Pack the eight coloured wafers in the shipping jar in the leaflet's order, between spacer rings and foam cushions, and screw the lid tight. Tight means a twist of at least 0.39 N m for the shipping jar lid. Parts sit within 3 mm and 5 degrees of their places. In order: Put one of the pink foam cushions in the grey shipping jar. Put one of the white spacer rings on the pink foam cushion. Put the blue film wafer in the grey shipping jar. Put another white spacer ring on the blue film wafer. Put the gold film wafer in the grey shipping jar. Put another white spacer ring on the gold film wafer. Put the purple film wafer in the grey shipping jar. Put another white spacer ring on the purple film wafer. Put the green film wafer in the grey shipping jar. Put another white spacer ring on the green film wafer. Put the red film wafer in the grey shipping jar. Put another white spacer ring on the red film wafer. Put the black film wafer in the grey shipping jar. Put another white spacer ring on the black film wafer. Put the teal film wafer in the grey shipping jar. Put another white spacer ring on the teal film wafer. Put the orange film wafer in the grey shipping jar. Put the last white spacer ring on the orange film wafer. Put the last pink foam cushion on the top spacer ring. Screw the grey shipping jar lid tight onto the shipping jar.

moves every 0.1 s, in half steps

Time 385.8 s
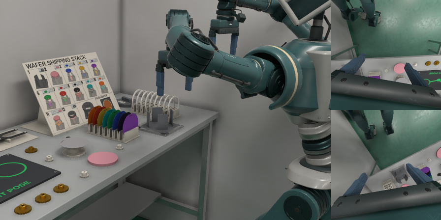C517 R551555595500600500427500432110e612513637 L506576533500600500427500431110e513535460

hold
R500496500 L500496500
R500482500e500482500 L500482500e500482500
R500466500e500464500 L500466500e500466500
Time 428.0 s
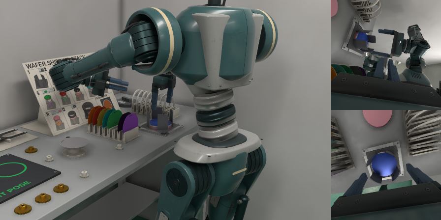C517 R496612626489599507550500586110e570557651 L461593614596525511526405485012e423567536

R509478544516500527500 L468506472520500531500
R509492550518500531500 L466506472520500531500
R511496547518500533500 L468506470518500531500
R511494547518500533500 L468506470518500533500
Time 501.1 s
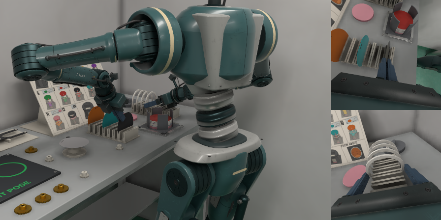C517 R484625674422541546551500586098e598579636 L459617586530581551586500450001e410550494

hold
R500494500 L500496500
R500478500500500500496 L502482498
R500460498 L502462498
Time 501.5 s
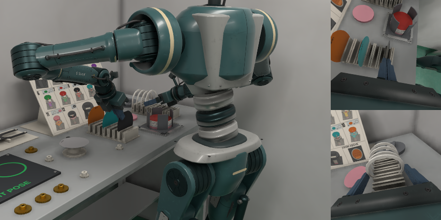C517 R484623674421541546551500586098e599578637 L459616586529581551586500450000e410549494

R500446494498500496500 L502442498
R501444488493500490500 L502430500
R505460478487498479500 L502418500498500496500
R508480469482498469500 L502420500493500490500
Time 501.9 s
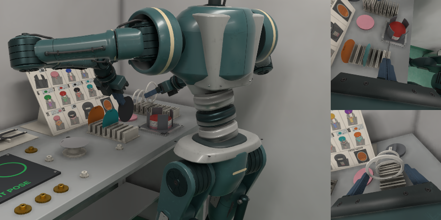C517 R485612671426552543550500586098e599568643 L459599585531581550587498450000e410543492

R510488465480500465500 L504442500487500481500
R510490461480500465500 L506472502482500473500
R508488461480500467500 L508488504482500469500
R510488461480500467500 L508496504482502467500e497502514
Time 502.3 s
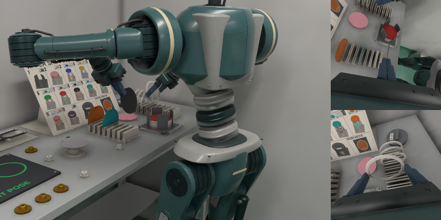C517 R487609663442574534551500586098e594559648 L461593586547578541584475452000e409541493

R512488461480500465500 L508500502480502467500
R510490461480500465500 L508500502482500469500
R510492461480500465500 L508498502482500469500
R510496459480500467500 L508498502482500469500
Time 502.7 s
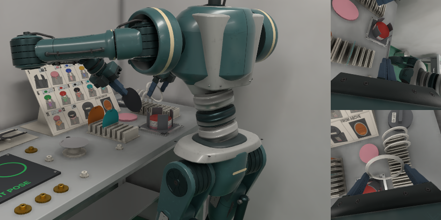C517 R489607655463590522550500586098e585555651 L462592586565570530575450456000e409543497

R512498457482500467500 L508498502480500469500
R512500457482500467500 L506498502480500467500
R511504453480500467500 L506496504482500467500
R511508451480500467500 L506496504482500469500
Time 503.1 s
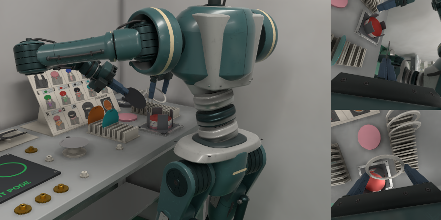C517 R491608646483598510551500586098e575553653 L464592587578558522562430464000e409548501

R513512451482500467500 L508496502482502469500
R513514451482500467500 L506496502482500471500
R511518449480500467500 L504498502484500473500
R511520447480500465500 L502498502487500479500
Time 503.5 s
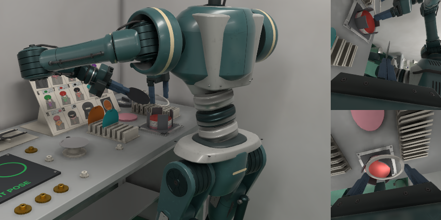C517 R494611634510599493551501586098e564555651 L465591587590540515543413475000e410552505

R513520447482500467500 L502498502491500486500
R511518449484500469500
R510514459487500475500
R506508472489500483500
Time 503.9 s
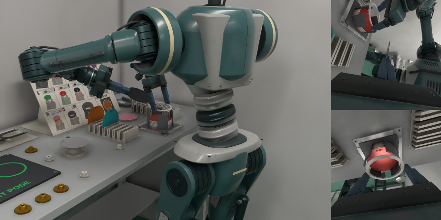C517 R496614625529594483550500586098e554558648 L465591587592537514539411477000e410554507

R503504486493502490500e488498497
R502504494e492490500
hold
R500500500
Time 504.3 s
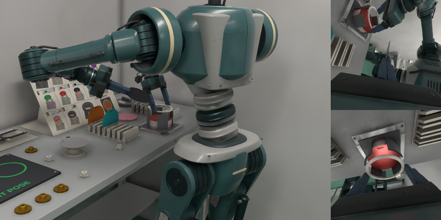C517 R496615623533592480551500586098e552557648 L465591587592537514539411477000e410554507

hold
hold
R498502500498500498500
R496506500496500494500
R498512500
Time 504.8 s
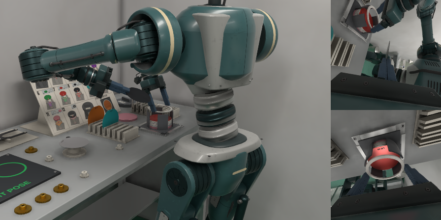C517 R496616623535591479551500586098e551558647 L465591587592537514539411477000e410554507

R500518500
R500528500
R500536498
R500530498
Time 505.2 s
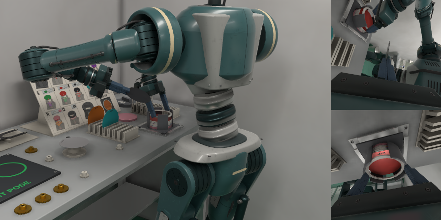C517 R496622623535591479551500586098e550560646 L465591587592537514539411477000e410554507

R500522500
hold
R500504500
hold
hold
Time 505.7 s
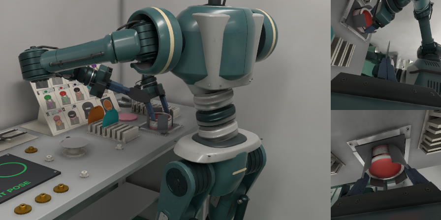C517 R496624623535591479551500586098e550562646 L465591587592537514539411477000e410554507

R500500500500500500512
hold
hold
hold
R500490500
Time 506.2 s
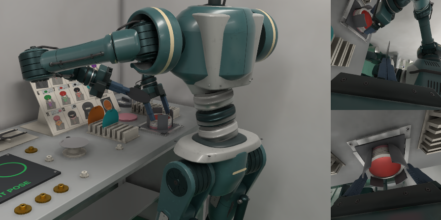C517 R496624623535591479551500586110e550562646 L465591587592537514539411477000e410554507

R500474502
R500450502502500506500
R498428502509500514500
R496416502513500521500 L502500502498500496500
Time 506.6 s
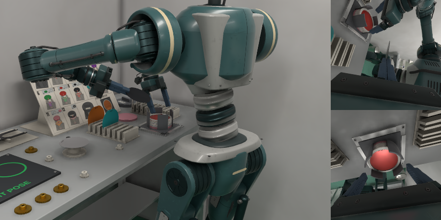C517 R496614623531593481551500586110e552557648 L465591587592537514539411477000e410554507

R496416502516500527500e535456522 L504502506496500492500
R496420502518500531500e537456520 L505504512491500486500
R496422502518500531500e535458516 L507506516487502479500
R496432502516500527500 L511506521484502471500
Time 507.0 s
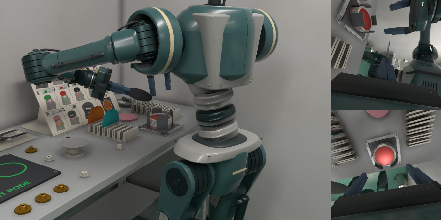C517 R495597623509599494551500586110e560548652 L466592589595528512530406483000e412557511

R496452502511500519500 L511508523484500469500
R498472502507500512500 L512508527482500469500
L514506531482500471500
R500498500 L525506547485500475500
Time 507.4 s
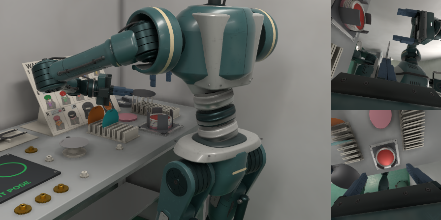C517 R495590624499600500551500586110e563545653 L469593594599509509510401493000e416564520

L538504566489500485500e530522570
L549502581496500492500e535514582
L553500587
L549500583
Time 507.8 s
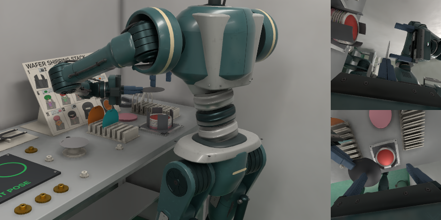C517 R495590624500600500551500586110e563545653 L477594609600499509499400500000e423569536

L542498574
L531500552
L518500529
hold
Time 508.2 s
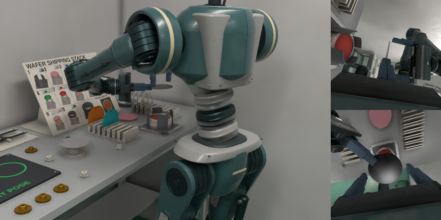C517 R495590624500600500551500586110e563545653 L485594623600499509499400500000e431569547

L500500502
hold
hold
R500506500
R500514500
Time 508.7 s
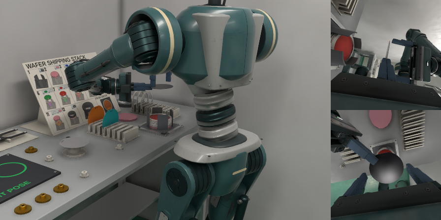C517 R494590624500600500551500586110e563545653 L485594623600500509500400499000e431569547

R502518500
R502516500
hold
R500502500
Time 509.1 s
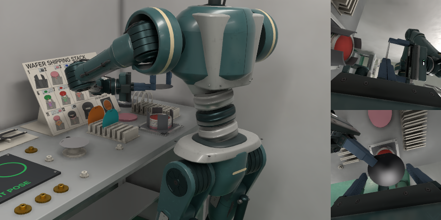C517 R495593624500600500551500586110e564547653 L485594623600500509500400499000e431569547

hold
hold
R500500500500500500487
hold
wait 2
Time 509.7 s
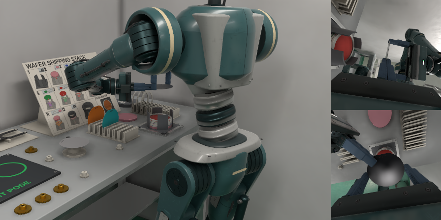C517 R495593624500600500551500586100e564547653 L485594623600500509500400499000e431569547

hold
hold
R500500500500500500497 L502500502500500500512
hold
L500500500
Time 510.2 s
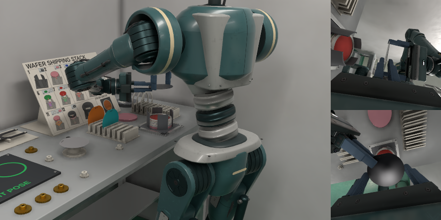C517 R495593624500600500551500586099e564547653 L486594623600500509500400499012e431569548

hold
L492500498
L482500499
L462500498
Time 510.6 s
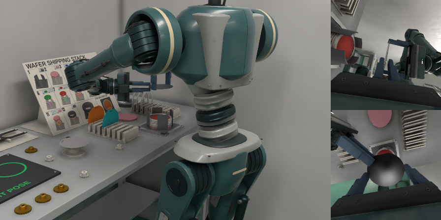C517 R495593624500600500551500586099e564547653 L483594623600500509500400499012e431569547

L440500495
R500510500 L430502494
R498528500500500502500 L434502494
R498558500502500504500 L454500495
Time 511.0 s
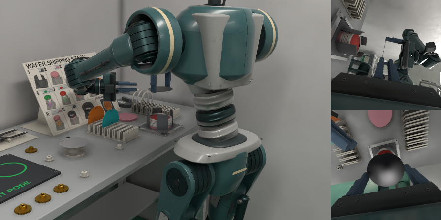C517 R494597624499600500551500586099e564548653 L469594622600500509500400500012e431568548

R500586500504500506500 L476500497
R502592498502498506500 L490500501
R500574498502498506500
R500548500
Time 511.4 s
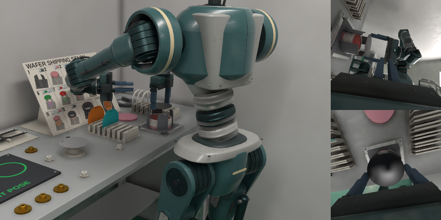C517 R495615624495600502550500586099e566556651 L467594621600500509500400500012e431567549

R500522500
R500508500
hold
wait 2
R500502500
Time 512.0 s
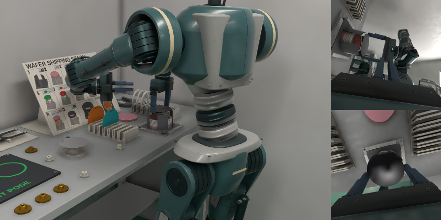C517 R495616624495600503550500586099e567558651 L467594621600500509500400500012e431567549

R502506500
R502512498
R500518498
R500526500
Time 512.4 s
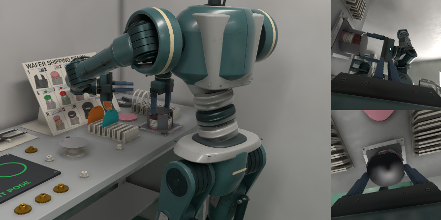C517 R495619623495600503550500586099e567559650 L467594621600500509500400500012e431567549

R500530502
R500528500
R500520498
R500510500
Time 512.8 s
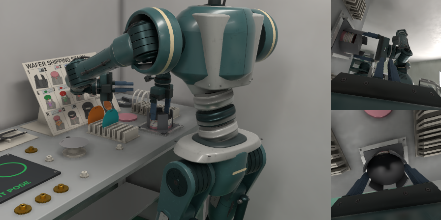C517 R495624623495600503550500586099e567562650 L467594621600500509500400500012e431567549

hold
hold
R500500500
R500500500500500502511
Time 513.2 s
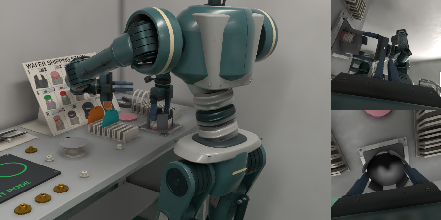C517 R495625624495600503550500586099e567562650 L467594621600500509500400500012e431567549

hold
hold
hold
R500498500
R500482500 L498500494502500504500
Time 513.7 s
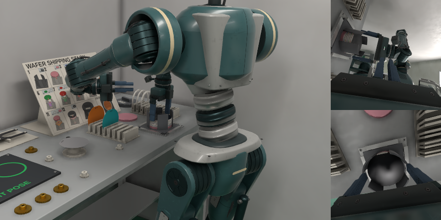C517 R495625623494600503550501586110e567562650 L467594621600500509500400500012e431567549

R500462502 L493502486507500512500
R498440508502500502500 L485502477511500519500
R493430520504500506500 L478502471516500527500
R485448549511500517500 L476504467518498531500e451462449
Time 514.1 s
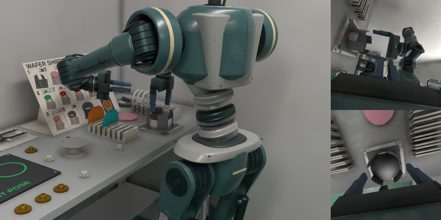C517 R494615625493600504550500586110e568557651 L465594618599509509510401494012e425564543

R476472575516500527500 L476504467520498533500e455462445
R473488590518500531500 L476502467520500533500e463468446
R471492594518500533500 L474502467520500533500e467468446
R471492592518500533500 L474502467518500531500e471468448
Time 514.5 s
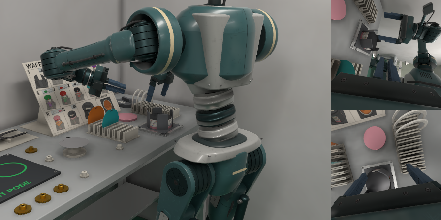C517 R489609643471594516550500586110e578554652 L459595610593534514537410478012e416556531

R471490592520500533500 L474502467518500531500e475470447
R473490592520500535500 L474502469520500533500e477468447
R473490590518500535500 L474504469520500533500e481470447
R475492588518500533500 L474506469518500531500e485474447
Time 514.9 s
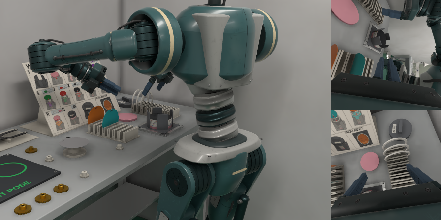C517 R483607663449581529550501587110e586555651 L453596603582553520557425467012e411550519

R477500581520500533500 L474508471518500531500e487472451
R480520563520502535500 L476512473518500533500e489474453
R486538541518502533500 L476512473518500533500e493480450
R493552518516500529500 L479514475518500531500
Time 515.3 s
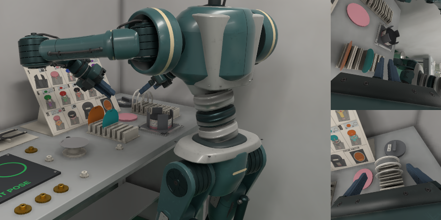C517 R479610677433563539551500586110e590561649 L448598598568568528572445458012e409545509

R496558504516500527500 L481518475520500531500
R498558498513500523500 L483520477520500531500
R498554498511500521500 L481520479520498533500
R500538498509500516500 L481522481518498533500
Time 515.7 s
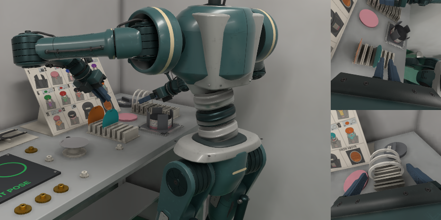C517 R479621678424548544550500587110e592575641 L444601593552576538582467452012e409542498

R502520498 L483522481518500531500
L485524485518500529500
L489530489516500527500
L500534502511500517500
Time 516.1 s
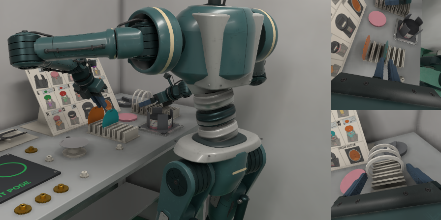C517 R479624678422543545550500587110e593579638 L440607589532581549587496450012e410542491

L509538518504500508500
R500502500 L513540525
L513538523e498514538
L509526516e497506524
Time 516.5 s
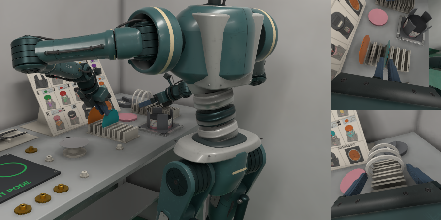C517 R479625677422543545550500587110e593579638 L443616593529581551587500450012e409545497

L505512510
hold
L500502500
hold
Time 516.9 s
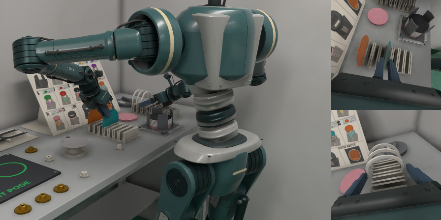C517 R479625677422543545550500587110e593579638 L443617595529581551587500450012e409546499

hold
hold
R500500500500500500485 L500500500500500500488
hold
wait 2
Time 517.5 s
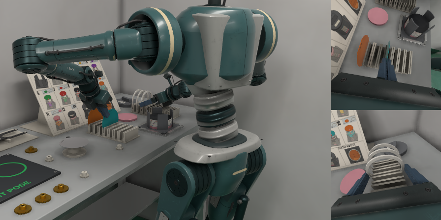C517 R479625677422543545550500587098e593579638 L443617595529581551587500450000e409546499

hold
hold
R500490500500500500496 L502492500
R500472500 L502476500
R500454498 L502454500
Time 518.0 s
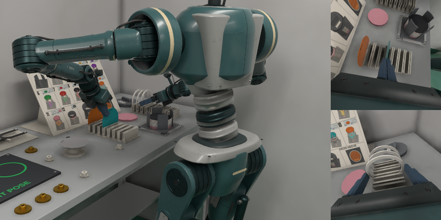C517 R479622677422543545550500587098e593577639 L443615595529581551587501450000e409545499

R502442494498500494500 L502438498
R505448484491500486500 L502424498500500498500
R510468473485500475500 L506414498498500494500
R512484465480500467500 L510424495491500486500
